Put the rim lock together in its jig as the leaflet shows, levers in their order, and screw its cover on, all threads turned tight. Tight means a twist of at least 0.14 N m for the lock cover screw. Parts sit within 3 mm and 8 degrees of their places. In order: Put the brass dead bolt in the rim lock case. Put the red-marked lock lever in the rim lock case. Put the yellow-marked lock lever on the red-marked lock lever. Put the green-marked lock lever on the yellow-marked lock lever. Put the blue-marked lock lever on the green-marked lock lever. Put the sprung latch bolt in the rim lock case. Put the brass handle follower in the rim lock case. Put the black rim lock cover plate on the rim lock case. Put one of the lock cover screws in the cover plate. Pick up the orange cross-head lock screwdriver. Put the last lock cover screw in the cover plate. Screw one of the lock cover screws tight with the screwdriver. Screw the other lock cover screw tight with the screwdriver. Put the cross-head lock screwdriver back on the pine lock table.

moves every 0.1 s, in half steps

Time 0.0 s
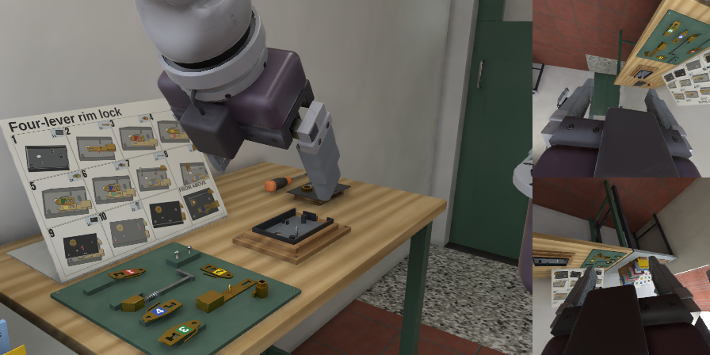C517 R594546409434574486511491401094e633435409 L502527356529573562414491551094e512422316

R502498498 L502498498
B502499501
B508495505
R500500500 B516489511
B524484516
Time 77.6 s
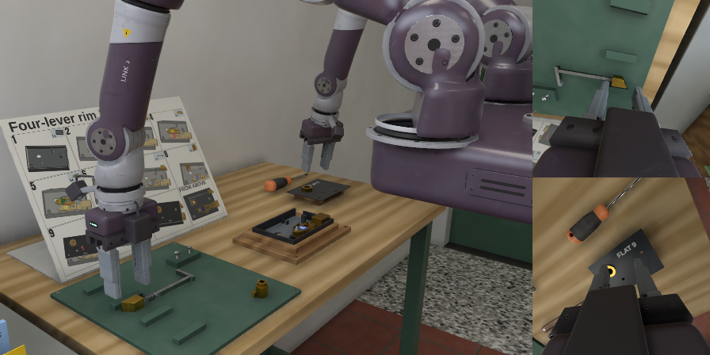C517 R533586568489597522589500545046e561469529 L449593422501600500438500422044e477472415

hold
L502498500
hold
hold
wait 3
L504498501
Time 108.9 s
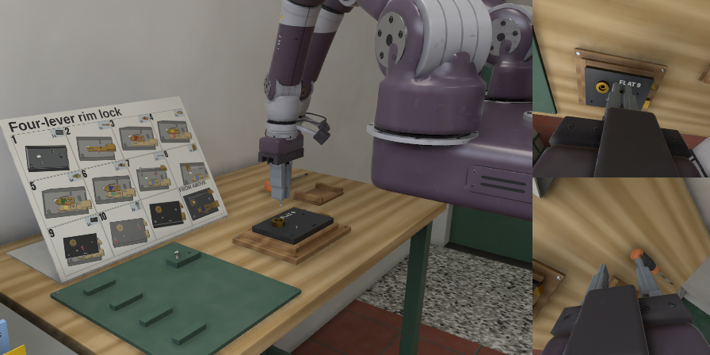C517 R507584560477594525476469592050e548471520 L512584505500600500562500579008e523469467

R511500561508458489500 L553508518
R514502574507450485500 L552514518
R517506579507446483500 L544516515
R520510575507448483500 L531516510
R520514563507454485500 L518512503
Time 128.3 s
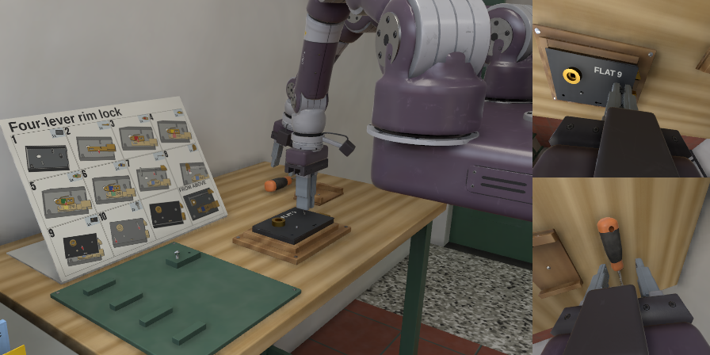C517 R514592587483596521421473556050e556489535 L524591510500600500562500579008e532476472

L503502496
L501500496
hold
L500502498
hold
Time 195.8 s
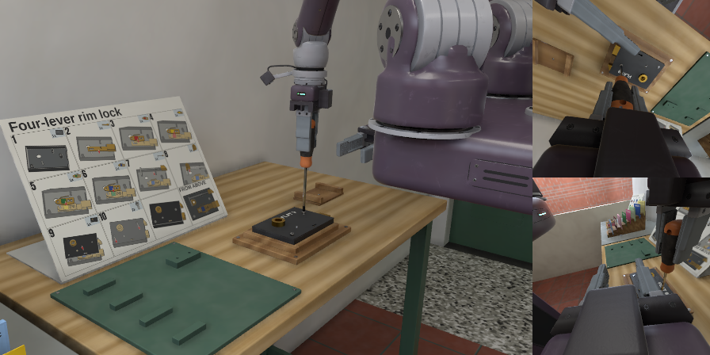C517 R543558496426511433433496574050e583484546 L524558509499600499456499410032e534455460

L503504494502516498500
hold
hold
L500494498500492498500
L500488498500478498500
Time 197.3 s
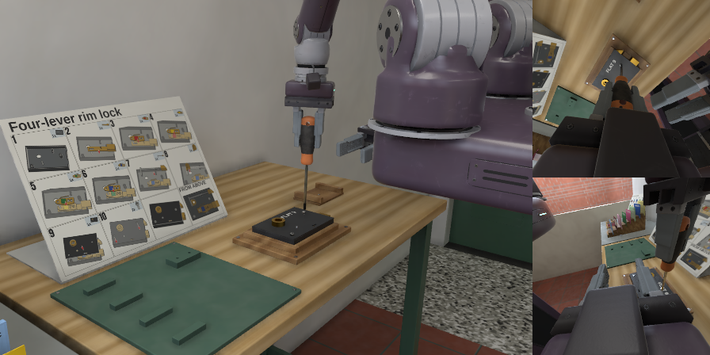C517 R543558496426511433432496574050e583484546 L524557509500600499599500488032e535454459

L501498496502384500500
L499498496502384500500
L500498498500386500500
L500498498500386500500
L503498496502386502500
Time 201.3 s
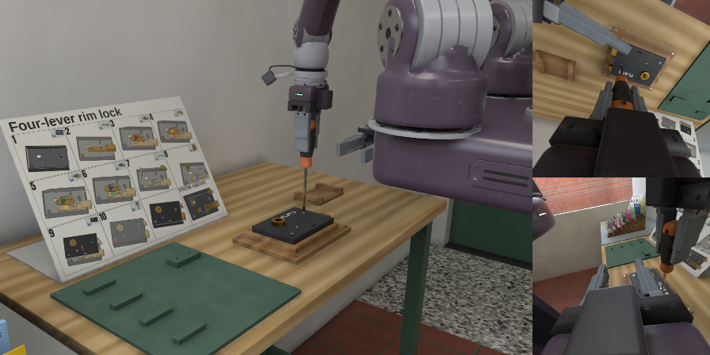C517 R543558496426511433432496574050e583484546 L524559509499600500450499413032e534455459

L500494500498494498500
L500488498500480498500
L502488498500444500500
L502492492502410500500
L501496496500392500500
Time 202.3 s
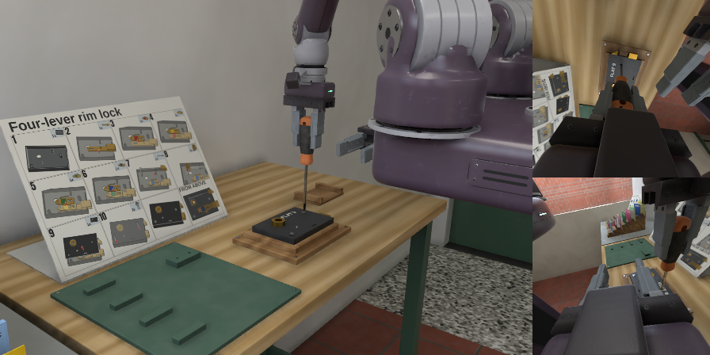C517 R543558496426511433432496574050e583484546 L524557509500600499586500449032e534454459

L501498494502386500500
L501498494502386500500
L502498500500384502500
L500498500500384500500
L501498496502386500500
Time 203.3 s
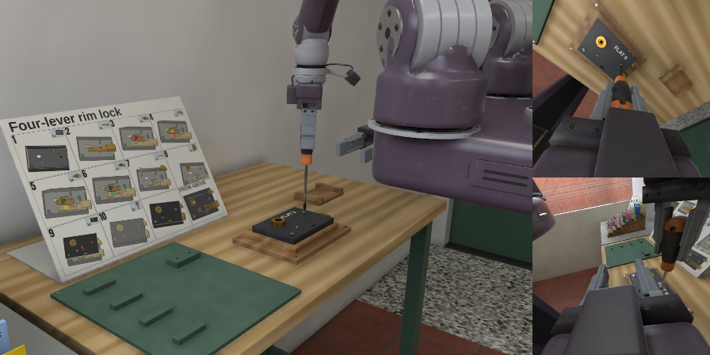C517 R543558496426511433432496574050e583484546 L524557509500600499499501600032e534454459

L500498498502386502500
L499498496502384500500
L498498500500386500500
L498498498500396500500
L500506498500434502500
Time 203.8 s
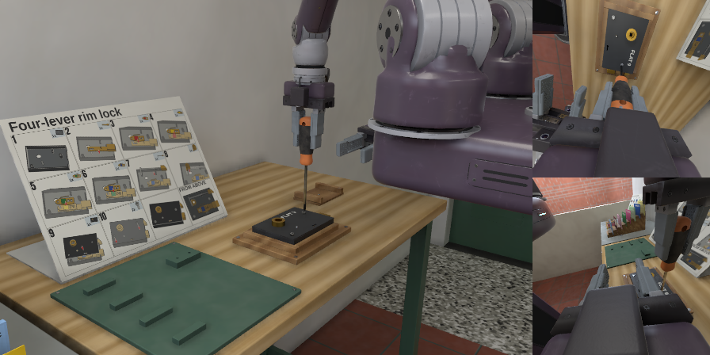C517 R543558496426511433432496574050e583484546 L524557510500600499416501554032e534454459

L503512496502482502500
L503510494502542500500
L503502496500590498500
L502502498498612498500
L502502498498618498500
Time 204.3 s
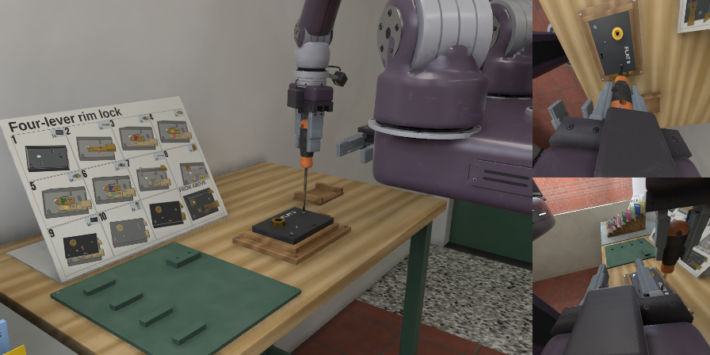C517 R543558496426511433432496574050e583484546 L524559509499600499461500592032e535455459

L499502496501618496500
L499502496501618496500
L501502496500620498500
L503502496500620500500
L501502496500620498500
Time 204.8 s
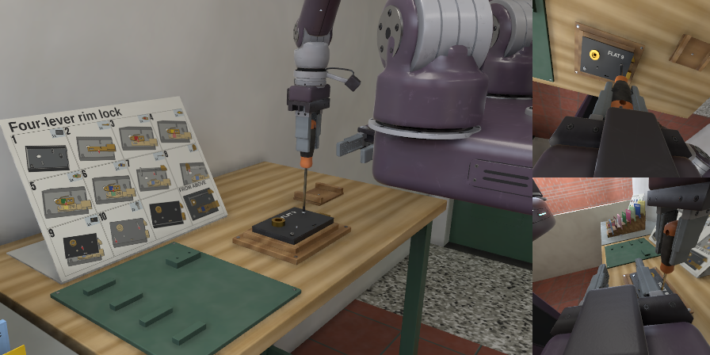C517 R543558496426511433432496574050e583484546 L524559509499600499562501578032e534455459

L501502496500620498500
L501502496500620498500
L500502498500618498500
L500502498500618498500
L502502498500620498500
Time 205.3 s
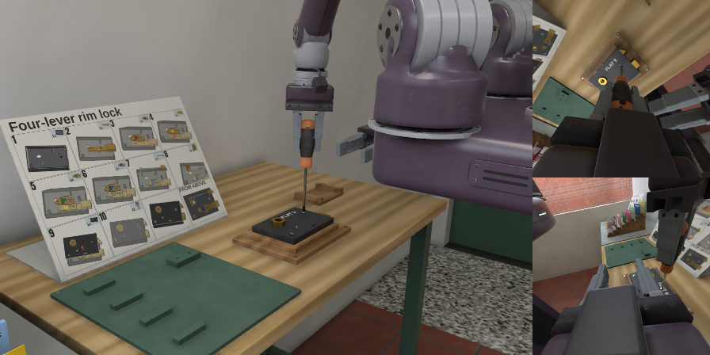C517 R543558496426511433432496574050e583484546 L524559509499600499598501482032e534455459

L498502498501620496500
L500502498501620496500
L502502498500618498500
L502502498500618498500
L500502498501620496500
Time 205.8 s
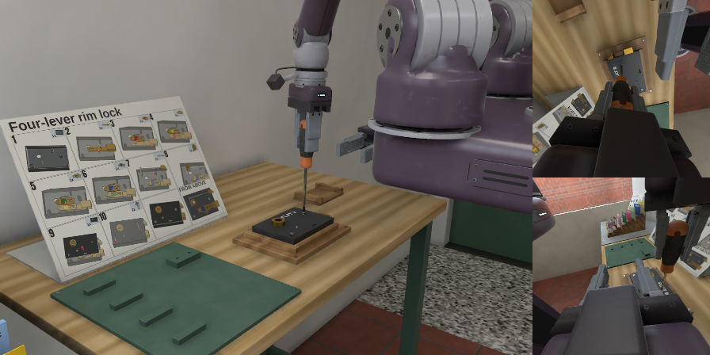C517 R543558496426511433432496574050e583484546 L524559509499600499531499405032e534455459

L500502498501620496500
L500502498501618496500
L504502499500608498500
L502502498500570498500
hold
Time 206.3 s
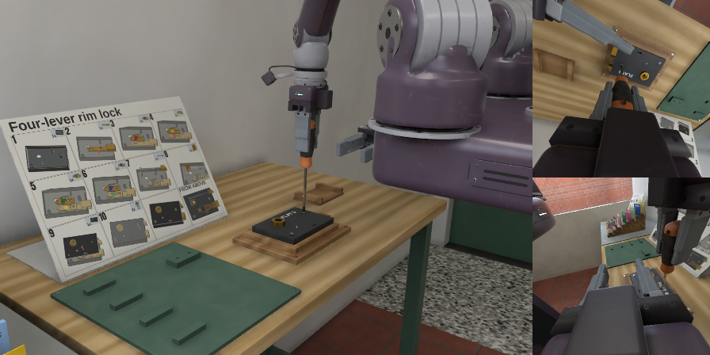C517 R543558496426511433432496574050e583484546 L524559509499600499450498413032e534455459

hold
L503502494502502498500
hold
hold
L502494498500494498500
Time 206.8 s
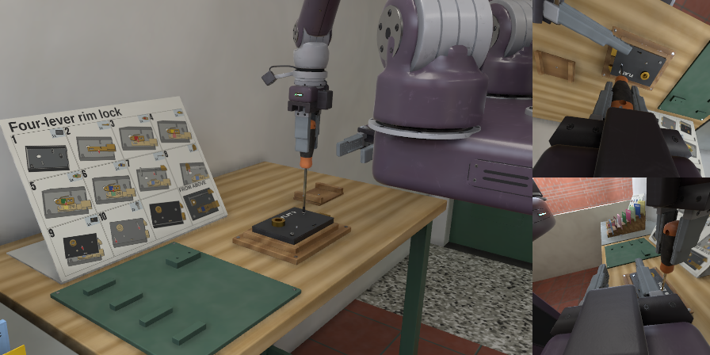C517 R543558496426511433432496574050e583484546 L524559509499600500450499413032e534455459

L502488498500480498500
L500488498500444498500
L499492496500408500500
L500496492502390500500
L503498494502388502500
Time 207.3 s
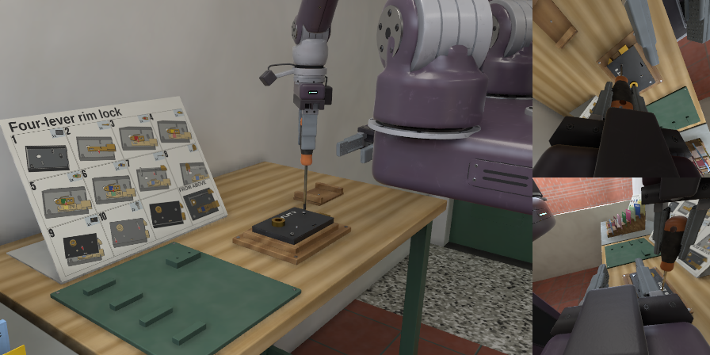C517 R543558496426511433432496574050e583484546 L524557509500600500518500402032e534454458

L503498496500386502500
L500498498500386500500
L500498498500386500500
L500498498500384500500
L503498496502384502500
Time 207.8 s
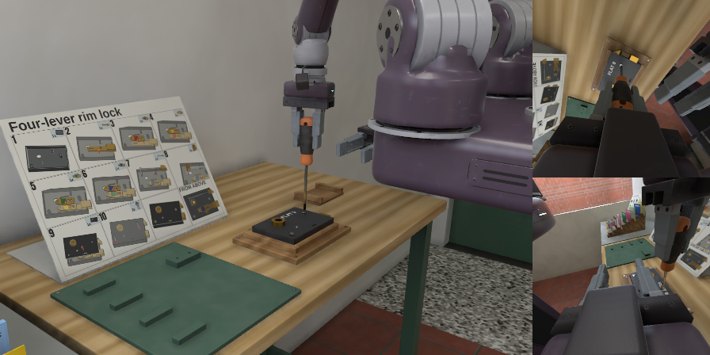C517 R543558496426511433432496574050e583484546 L524557509500600499595500468032e534454458

L503498494502386502500
L500498498500386500500
L500498500500384500500
L501498496502384500500
L501498496502386500500
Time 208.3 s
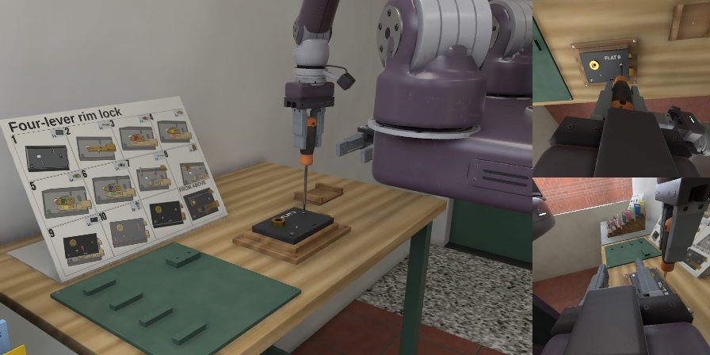C517 R543558496426511433432496574050e583484546 L524557509500600500574500567032e535454458

L500498498500386500500
L502498500500384502500
L502498498502384502500
L502498498502386502500
L499498496502386500500
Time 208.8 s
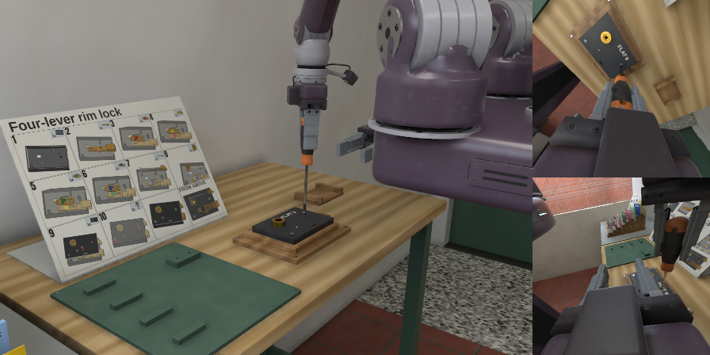C517 R543558496426511433432496574050e583484546 L524557509500600499478501598032e535454459

L499498496502386500500
L496496497500386500500
L498498498500396500500
L502506500500434502500
L502512498500482502500
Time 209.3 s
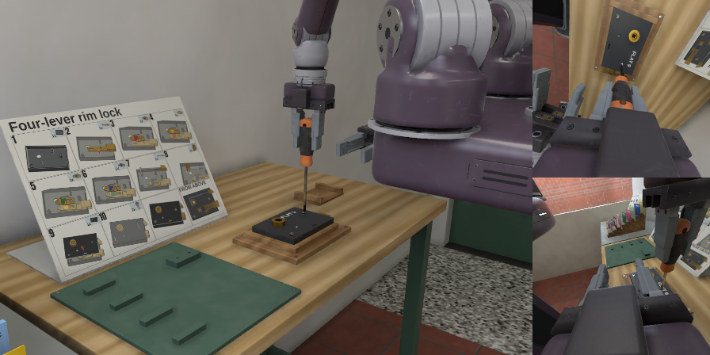C517 R543558496426511433432496574050e583484546 L524558510500600499414500551032e534455459

L501510494502542500500
L503504496500590498500
L501502494500612498500
L502502498498618498500
L500502498498618498500
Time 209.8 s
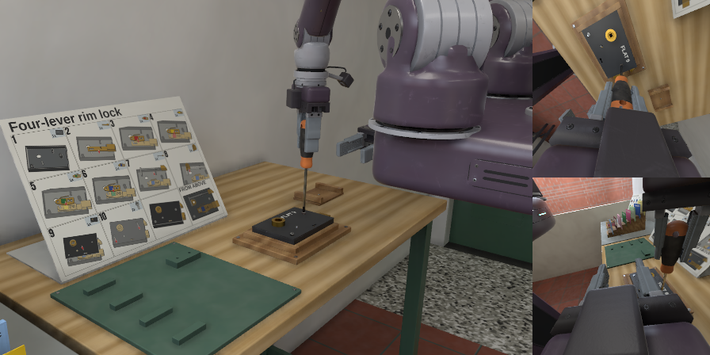C517 R543558496426511433432496574050e583484546 L524559509499600499481501598032e535455459

L501502494500620498500
L501502496500620498500
L501502496500618498500
L501502496500618498500
L501502496500620498500
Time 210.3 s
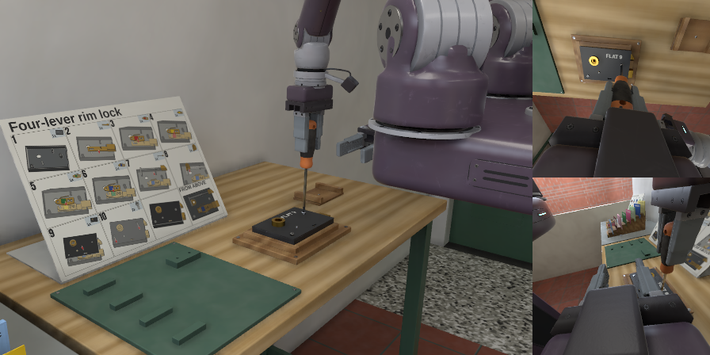C517 R543558496426511433432496574050e583484546 L524559509499600499577501563032e535455459

L501502496500620498500
L500502498500618498500
L500502498500618498500
L502502498500620498500
L498502498501620496500
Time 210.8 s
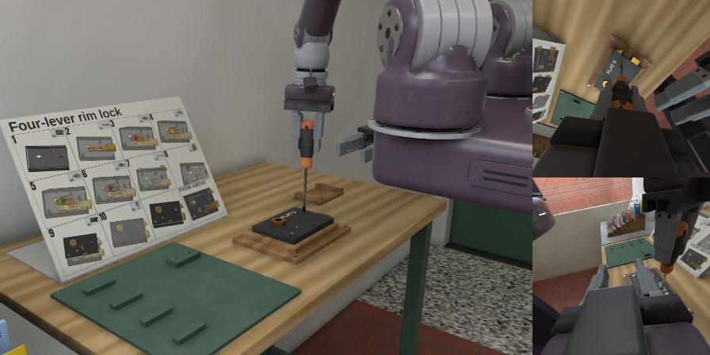C517 R543558496426511433432496574050e583484546 L524559509499600499592501461032e535455459

L500502498501620496500
L500502498501618496500
L502502498500618498500
L502502498500618498500
L504502499500620498500
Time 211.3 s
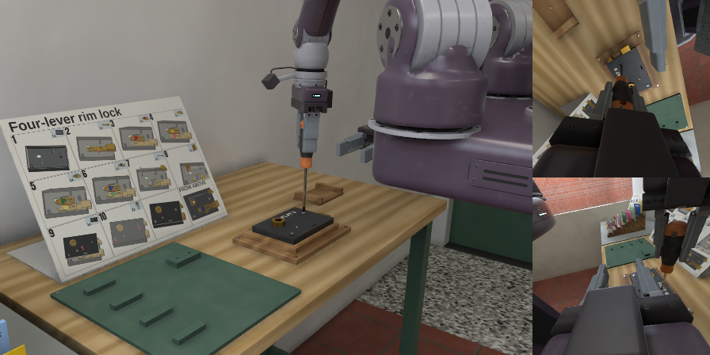C517 R543558496426511433433496574050e583484546 L524559509499600499510499401032e534455459

L500502498501618496500
L501502496501608496500
L500502498501570496500
L502502498500528498500
hold
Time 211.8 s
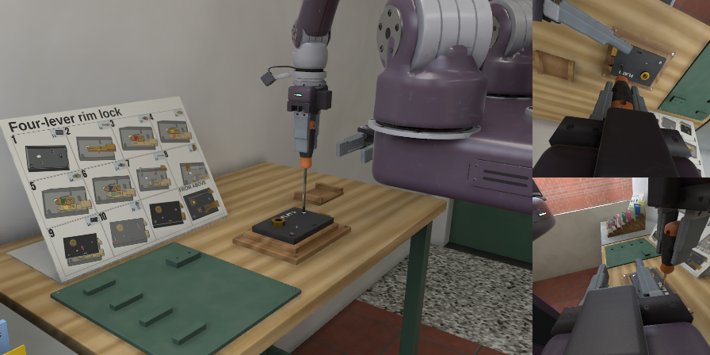C517 R543558496426511433432496574050e583484546 L523559509499600499450499413032e534455459

hold
L501494494502494498500
L501488494502480498500
L500486498500444498500
L501492496500408500500
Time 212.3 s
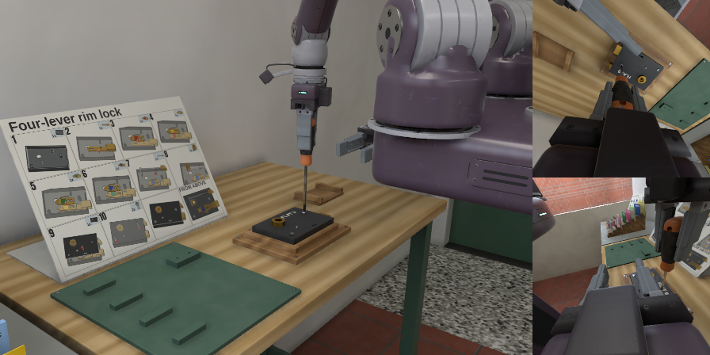C517 R543558496426511433432496574050e583484546 L523557509500600500477500403032e534454458

L503498496500392502500
L503498496500388502500
L501498496500386500500
L501498494502384500500
L502498498500384502500
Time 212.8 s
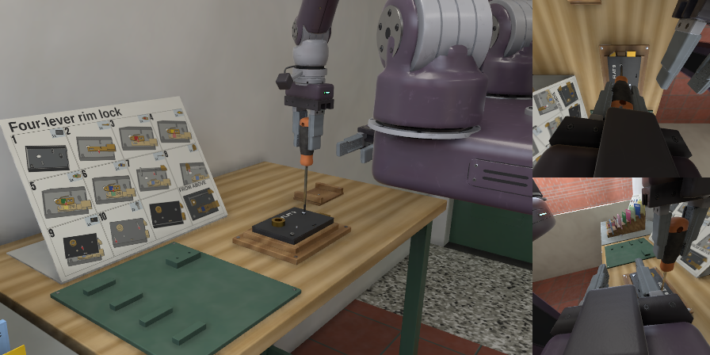C517 R543558496426511433432496574050e583484546 L524558509500600500573500432032e534454458

L500498498500386500500
L501498496502386500500
L501498494502386500500
L501496496500384500500
L500496498500384500500
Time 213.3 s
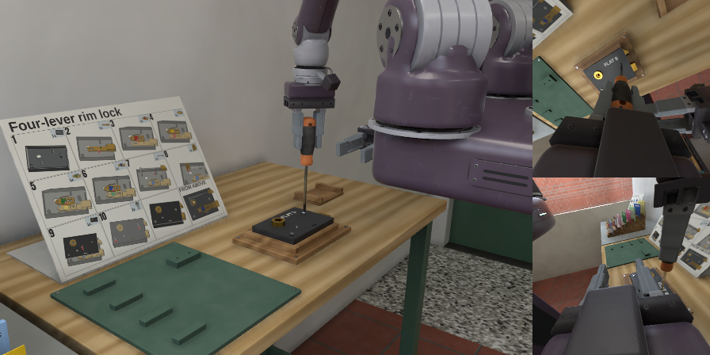C517 R543558496426511433432496574050e583484546 L524557509500600500595500530032e534454458

L504498501500386502500
L504498501500386502500
L501498496502386500500
L498498498502384500500
L499498496502384500500
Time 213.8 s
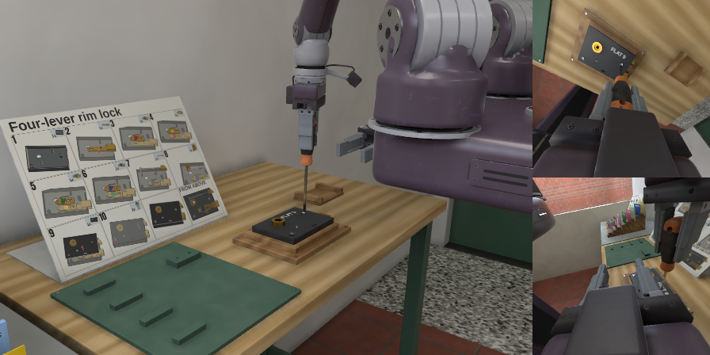C517 R543558496426511433433496574050e583484546 L524557509500600500520500598032e534454458

L500498500500386502500
L502498500500386502500
L502498498502386502500
L498498498502386500500
L499498496502394500500
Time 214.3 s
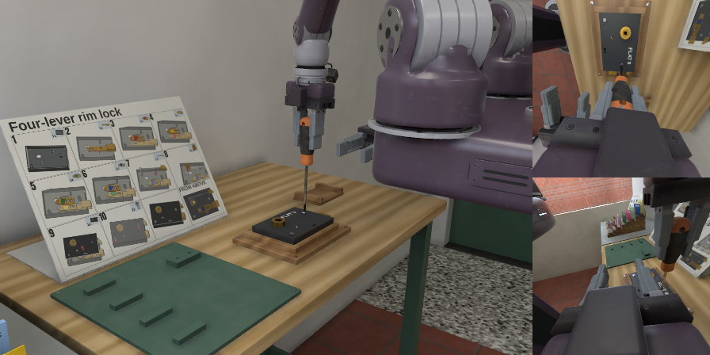C517 R543558496426511433433496574050e583484546 L524557510500600500425500566032e534454459

L496506497500434500500
L498512498500484500500
L500510498500542500500
L505504497500588500500
L503502496500612498500
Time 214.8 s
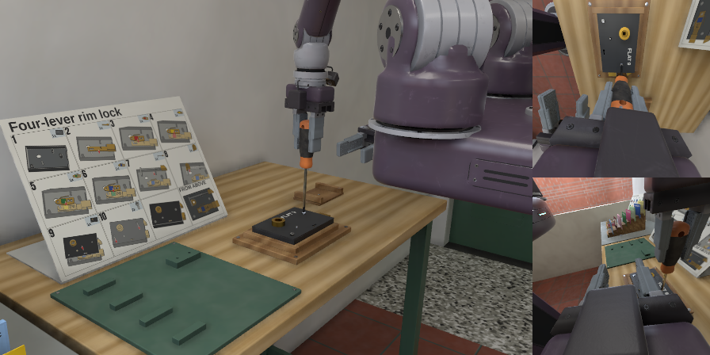C517 R543558496426511433432496574050e583484546 L524559510499600499434500575032e534456459

L503502496500618498500
L503502496500618498500
L503502496500618498500
L501502496500620498500
L501502496500620498500
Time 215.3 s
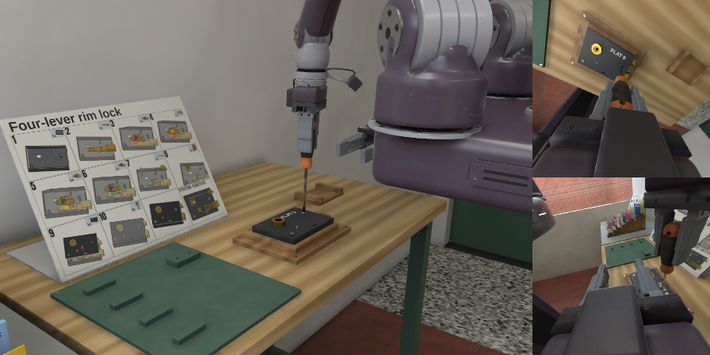C517 R543558496426511433432496574050e583484546 L524559509499600499544501590032e535455459

L501502496500620498500
L501502496500618498500
L501502496500618498500
L501502496500620498500
L501502496500620498500
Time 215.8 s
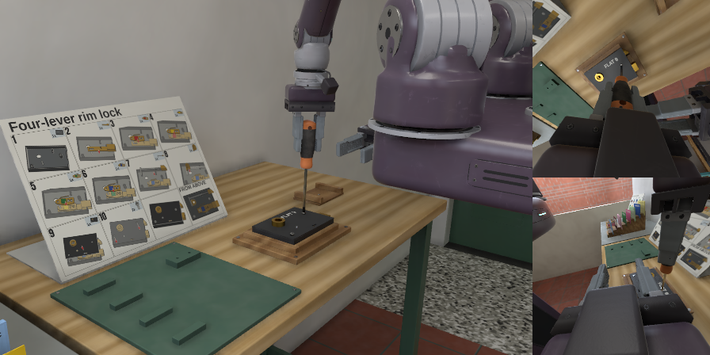C517 R543558496426511433432496574050e583484546 L524559509499600500599501514032e535455459

L502502500498618498500
L502502500498618498500
L498502498501620496500
L501502496501620496500
L503502496500620498500
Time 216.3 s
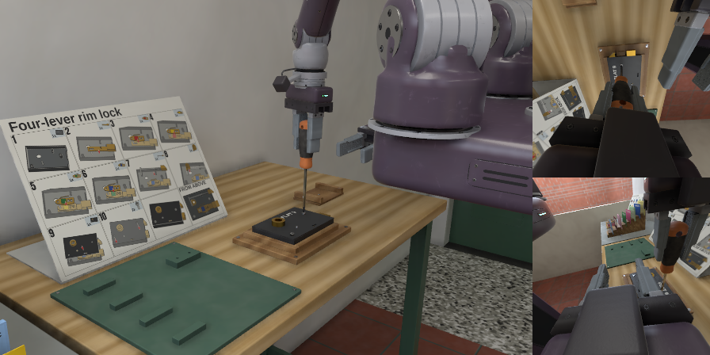C517 R543558496426511433433496574050e583484546 L524559509499600499550500414032e534455459

L502502498500620498500
L498502498501618496500
L498502498501616496500
L502502498500608498500
L504502499500570500500
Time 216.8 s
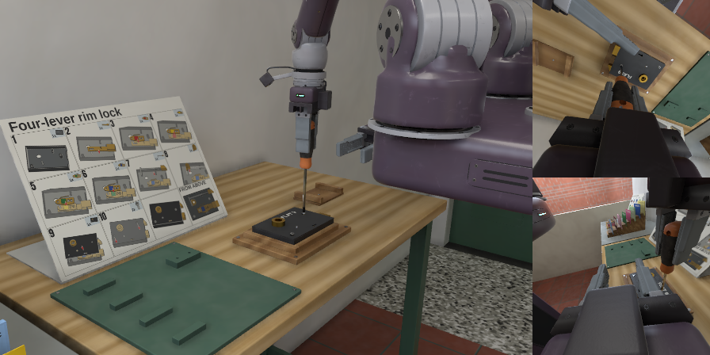C517 R543558496426511433432496574050e583484546 L524559509499600499455499411032e534455459

hold
hold
hold
L501494494502494498500
L501488494502480498500
L500486498500446498500
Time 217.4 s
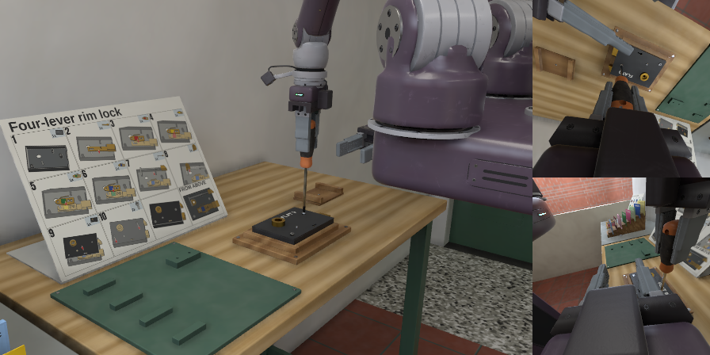C517 R543558496426511433432496574050e583484546 L524558509500600500456500410032e534454458

L500492498500410500500
L503498496500392502500
L503498496500386502500
L499498496500384500500
L501498494502386500500
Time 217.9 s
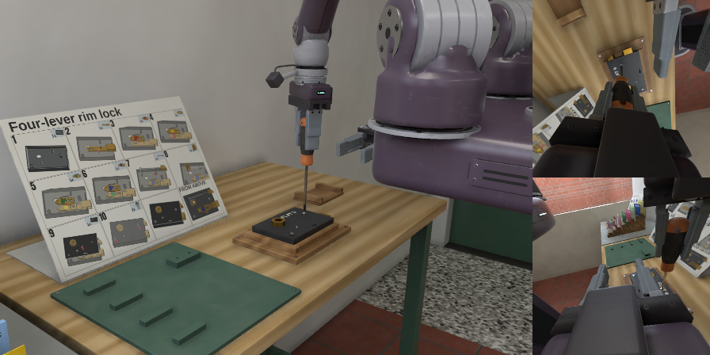C517 R543558496426511433432496574050e583484546 L524558509500600500548500412032e534454458

L501498496500386500500
L501498496500386500500
L502498498500384502500
L502498498500384502500
L501496496502386500500
